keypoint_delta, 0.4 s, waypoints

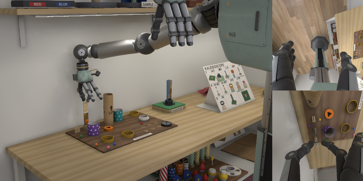R -254 458 1604, 7 100 -7, 67 -10 -73, 20, tips 0 -20 145, 23 101 131, 0 18 147, -23 100 132. L 82 82 875, 0 100 0, -39 0 92, 126, tips 0 76 145, 23 -74 147, 0 -74 147, -23 -74 147. Base. Camera 634, 0 25 97, 100 0 0

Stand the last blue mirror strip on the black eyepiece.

R498519502505498493494500506t500502499i500502498m500496499r500502498 L500500500 B500500500
